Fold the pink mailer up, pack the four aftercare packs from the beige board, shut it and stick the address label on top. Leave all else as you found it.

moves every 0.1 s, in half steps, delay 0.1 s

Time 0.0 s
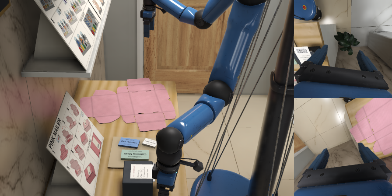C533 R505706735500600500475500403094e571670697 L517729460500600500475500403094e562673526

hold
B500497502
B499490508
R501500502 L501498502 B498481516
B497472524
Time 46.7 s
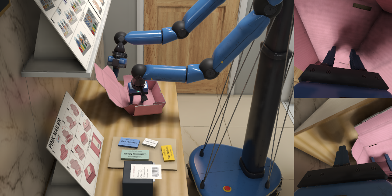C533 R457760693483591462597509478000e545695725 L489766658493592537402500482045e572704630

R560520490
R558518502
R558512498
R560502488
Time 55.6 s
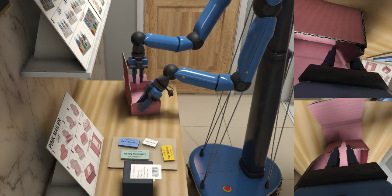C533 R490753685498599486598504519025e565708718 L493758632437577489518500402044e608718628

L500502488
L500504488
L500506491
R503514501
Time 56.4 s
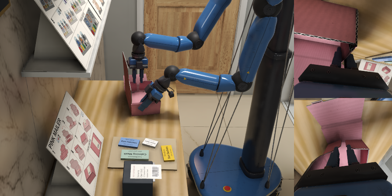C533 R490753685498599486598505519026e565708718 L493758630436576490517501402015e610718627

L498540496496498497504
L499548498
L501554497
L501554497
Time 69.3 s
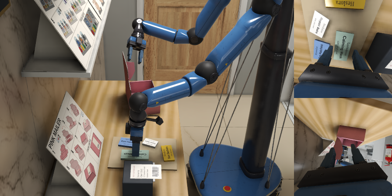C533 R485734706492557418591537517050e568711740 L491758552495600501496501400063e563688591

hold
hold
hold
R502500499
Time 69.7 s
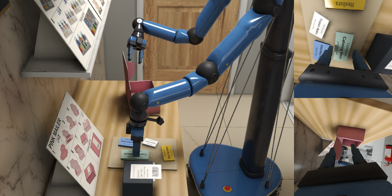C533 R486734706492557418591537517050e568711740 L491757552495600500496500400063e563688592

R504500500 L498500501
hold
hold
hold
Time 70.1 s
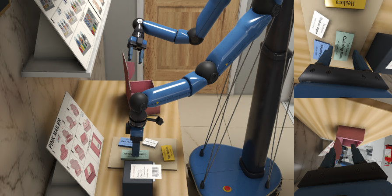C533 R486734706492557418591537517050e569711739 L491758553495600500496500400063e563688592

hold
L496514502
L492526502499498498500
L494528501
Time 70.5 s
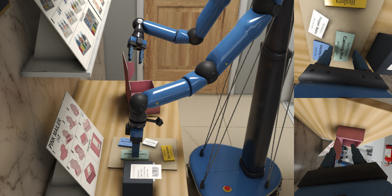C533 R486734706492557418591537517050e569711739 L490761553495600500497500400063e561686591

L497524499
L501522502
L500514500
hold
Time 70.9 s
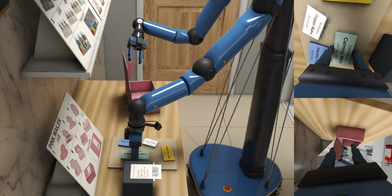C533 R486734706492557418591537517050e569711739 L490765553496600500497500400063e559683590

hold
L503500501
hold
L500500500
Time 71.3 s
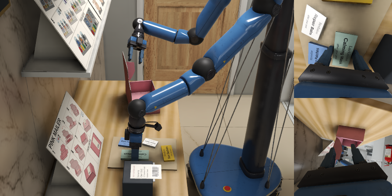C533 R486734706492557418591537517050e569711739 L490766553496600500497500400063e559684590

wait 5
L502500499
hold
L502498499
hold
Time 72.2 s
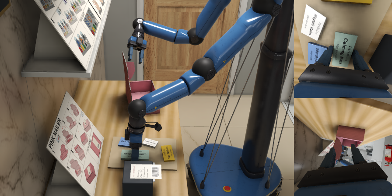C533 R486734706492557418591537517050e569711739 L490766553495600500497500400063e559683590

hold
L501500502500500500487
hold
hold
hold
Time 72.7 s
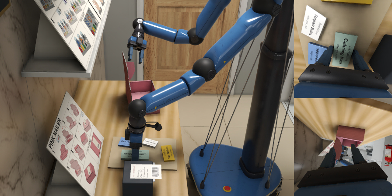C533 R486734706492557418591537517050e569711739 L490766553495600500497500400063e560684591

hold
hold
L500498500500500500492
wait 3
L500492500
L500482500
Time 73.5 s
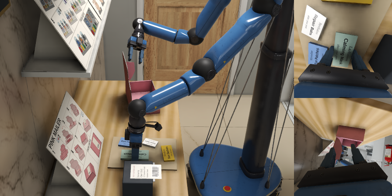C533 R486734706492557418591537517050e569711739 L490765553495600500497500400055e560684591

L505466509
L512448526500498500500
L519440542500496500500
L523444567500494500500
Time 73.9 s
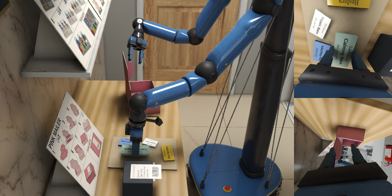C533 R486734706492557418591537517050e569711739 L491757556495600500498499400055e566693596

L526456593502490499500
L529466616502490499500
L533472630502490499500
L534480637502490499500
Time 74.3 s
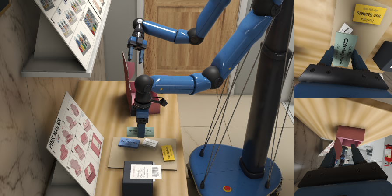C533 R486734706492557418591537517050e569711739 L496748574495600499504499400055e572702605

L532486638502490499500
L529492632500490500500
L525496625501492502500
L514500622
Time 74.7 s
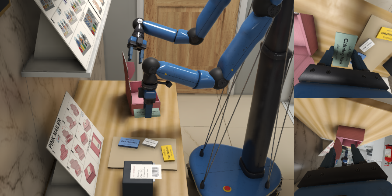C533 R486734706492557418591537517050e569711739 L503744603494600498512499401055e581709618

L505500621503496501500
L495502624502496499500
L484502625501496497500
L473502626
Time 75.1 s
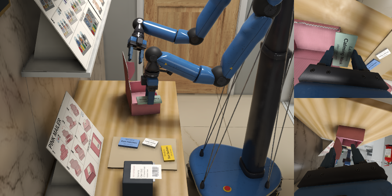C533 R486734706492557418591537517050e569711739 L504745634494600498516499401055e582710630

L467504627502498499500
L463506628502498499500
L461506620502498499500
L474504578503498501500
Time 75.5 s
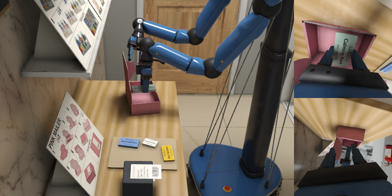C533 R486734706492557418591537517050e569711739 L497746658496600498517499402055e575705639

L490500528
R502498499 L499500503
hold
hold
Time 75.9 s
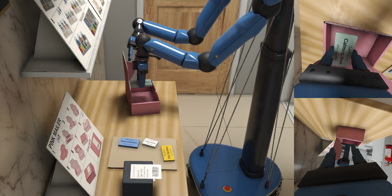C533 R486734706492557418591537517050e569711739 L494746668495600499518500402055e571702643

hold
L498500501
hold
hold
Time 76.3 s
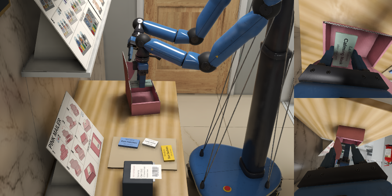C533 R486734706492557418591537517050e569711739 L494747668495600499518500402055e571702643

hold
L500532500
L501566502
L503578501
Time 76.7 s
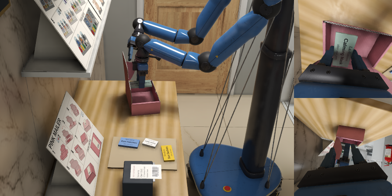C533 R486734706492557418591537517050e569711739 L494752668496600499518500402055e572702643

L500572500
L500552500
L502528499
L502514499
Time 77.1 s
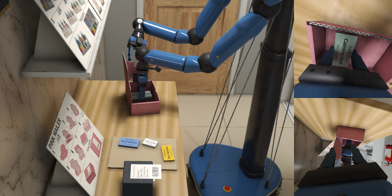C533 R486734706492557418591537517050e569711739 L494765668495600499518500402055e572702643

L500508500
hold
hold
hold
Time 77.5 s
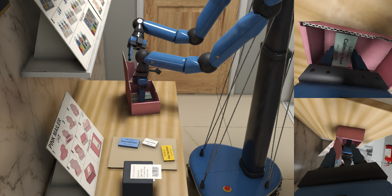C533 R486734706492557418591537517050e569711739 L494767668495600499518500402055e572702643

L500498500500500500510
hold
hold
hold
hold
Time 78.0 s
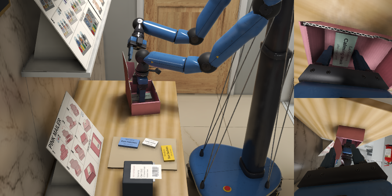C533 R486734706492557418591537517050e569711739 L494767668495600499518500402065e572702643

hold
L500498500
L503494501
L501456497
L502396492
L505386477500502500500
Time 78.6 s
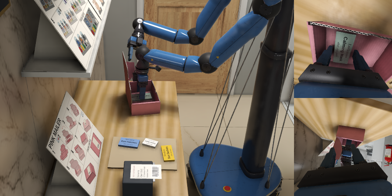C533 R486734706492557418591537517050e569711739 L494755667495600499518500402065e573703642

L509430458499508498500
L516470430498512496500
L523486392499514498500
L524492361499516498500
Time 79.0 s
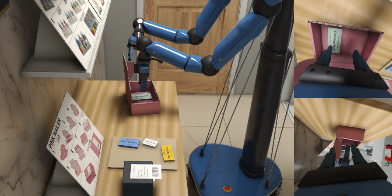C533 R486734707492557418591537517050e569711740 L497745652496600499510500401065e576706636

L524494341500516500500
L520494332500516500500
L511496332499516498500
L493500342498516496500
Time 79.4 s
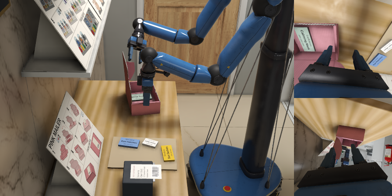C533 R486734706492557418591537517050e569711739 L501744621496600501499500400065e580709626

L471504356497514495500
L449512370497514495500
L437522384498514496500
L435530394499514498500
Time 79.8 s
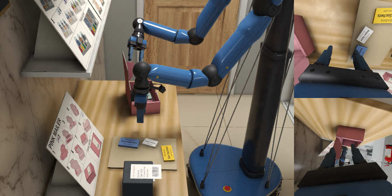C533 R486734706492557418591537517050e569711740 L492747587500600500487500401065e568700610

L449548412497512499500
L467560431498508501500
L485542460498504501500
L495514487
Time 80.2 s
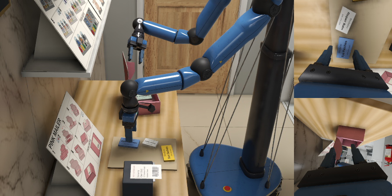C533 R486734706492557418591537517050e569711739 L485757573501600500481501402065e559689602

hold
hold
hold
L498514501
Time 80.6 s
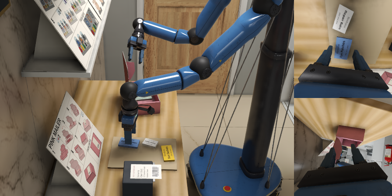C533 R486734706492557418591537517050e569711739 L484758572500600500480500402065e558688601

L496528502501498502500
L499530503
L500524500
L500518500
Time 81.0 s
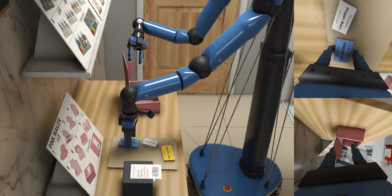C533 R486734706492557418591537517050e569711739 L484764572500600500481500402065e557686600

L500514500
hold
hold
hold
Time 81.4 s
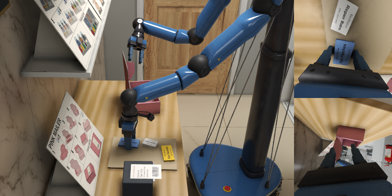C533 R486734706492557418591537517050e569711739 L484766572500600500481500402065e556685600

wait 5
L502500499500500500480
hold
hold
L501498502
hold
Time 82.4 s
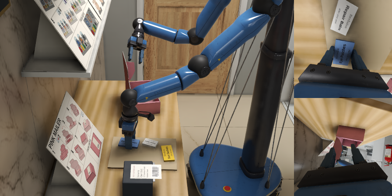C533 R486734706492557418591537517050e569711739 L484766572500600500481500402052e556685600

hold
L500500500500500500492
hold
hold
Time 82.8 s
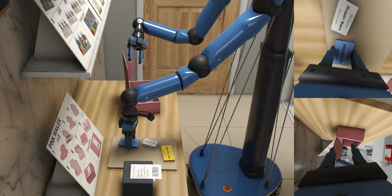C533 R486734706492557418591537517050e569711739 L484766573500600500481500402051e556685600

L500498500
L500490500
L500480500
L507466508
L516448521500496500500
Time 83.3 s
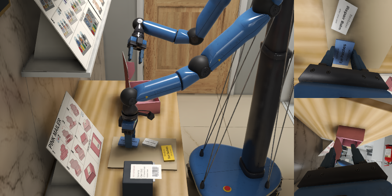C533 R486734706492557418591537517050e569711739 L484764573500600500481500402051e557686601

L526438536500492500500
L543442558502486499500
L555450579501480497500
L562462596501476497500
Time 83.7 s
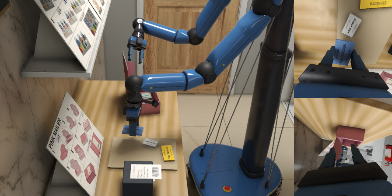C533 R486734706492557418591537517050e569711739 L490752580499600500487500401051e566697606

L560470606500476500500
L551482609500478504500
L536492608500482509500
L522498607502486508500
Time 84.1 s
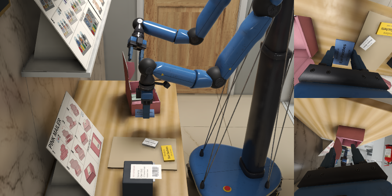C533 R486734706492557418591537517050e569711740 L502745602497600499504499400051e579708617

L509500609503490505500
L495502612504492498500
L485504613503492494500
L473508617501494490500
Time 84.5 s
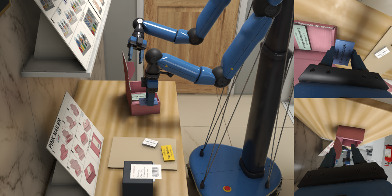C533 R486734706492557418591537517050e569711739 L504745626494600500513500401051e584711626

L469510610500494491500
L480506568
L495500523
L501498502503500501500
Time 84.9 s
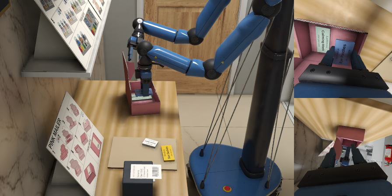C533 R486734707492557418591537517050e569711739 L499747648500600499518499402051e576706634

hold
L501506497
L500534500
L499564503
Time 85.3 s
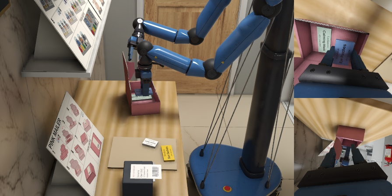C533 R486734706492557418591537517050e569711739 L499747648500600500517500402051e576706634

L499576503
L500572500
L502550499
L502528499
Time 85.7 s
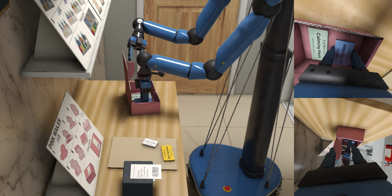C533 R486734706492557418591537517050e569711740 L499762648500600500517500402051e577707634

L500514500
L500508500
hold
hold
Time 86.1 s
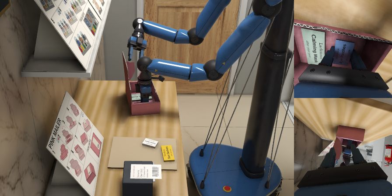C533 R486734706492557418591537517050e569711739 L499767648500600500517500402051e578707634

hold
L500500500500500500510
L501498502
hold
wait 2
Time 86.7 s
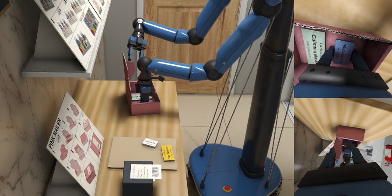C533 R486734706492557418591537517050e569711739 L499767648500600500517500402061e578707634

hold
L500498500
L500494500
L500456496
L502398492
L505388479500490500500
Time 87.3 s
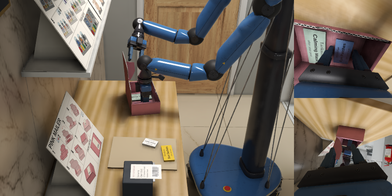C533 R486734706492557418591537517050e569711739 L499760648500600500517500402061e578707634

L509426458500472500500
L516464425501454502500
L525482388501444506500
L532490359500440509500
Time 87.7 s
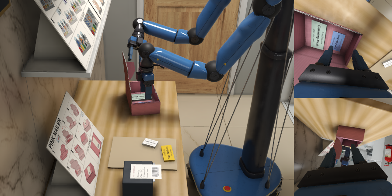C533 R486734707492557418591537517050e569711740 L501745639498600500536501407061e579708630

L537494347501438511500
L538498349500438509500
L539502355499440503500
L541506359501440497500
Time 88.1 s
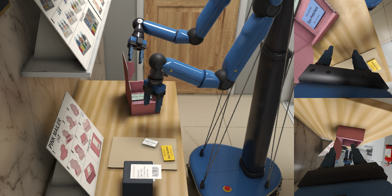C533 R486734706492557418591537517050e569711739 L509744607491600499574506433061e588712620

L544512360503438494500
L545520361504438491500
L543526370503440489500
L534538388504444491500
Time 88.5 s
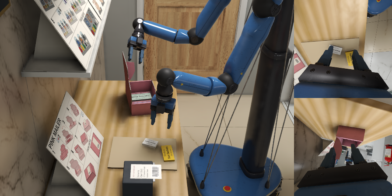C533 R486734706492557418591537517050e569711740 L518747576496600499596504474061e590712610

L524556411502452495500
L516552441499468498500
L507526476
L500504496498498501500
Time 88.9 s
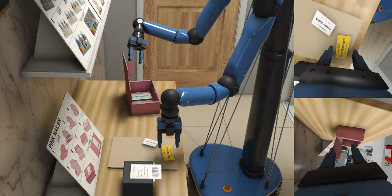C533 R486734706492557418591537517050e569711739 L524757556500600501600500509061e589709602

hold
hold
hold
L498516501
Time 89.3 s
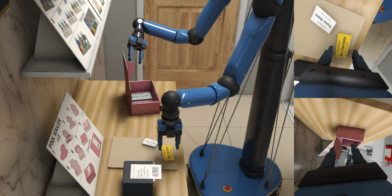C533 R486734706492557418591537517050e569711739 L524757556500600500600500510061e589709602

L498528501
L500530500
L500526500
L500522500
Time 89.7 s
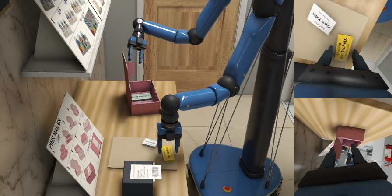C533 R486734706492557418591537517050e569711739 L524763556500600500600500510061e589710602

L500514500
L500506500
hold
hold
